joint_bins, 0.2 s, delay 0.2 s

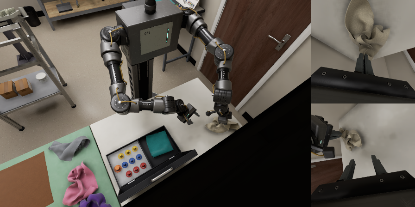R joints 68 19 -79 89 -48 -18 139, 592 36 941, 29 61 -73, 18 -79 -59, 49. L joints 89 3 -116 50 -73 -12 2, 704 208 921, 31 35 -88, -67 74 6, 2. Torso joints 789. Base. Camera 865 -448 1835, -46 30 -84, 49 87 5

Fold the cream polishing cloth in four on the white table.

128 125 127 122 130 130 125 104 129 135 134 132 128 133 130 0 128 128 128 128
